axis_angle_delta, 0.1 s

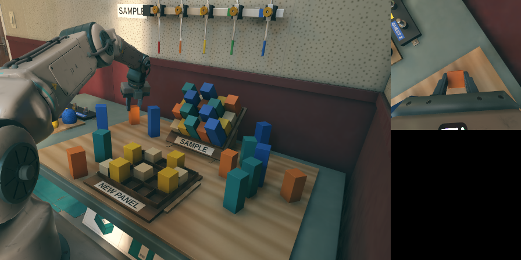R 710 445 85, 18 35 -92, 90 -45 1, 37. Base. Camera 10 -317 408, 79 49 -38, 55 -83 7

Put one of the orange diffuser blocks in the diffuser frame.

position: -0.3 -0.5 1.6; rotation: 0.01 0.10 1.00 0.3; gripper: 2.2
base: 0.0 0.0 0.0
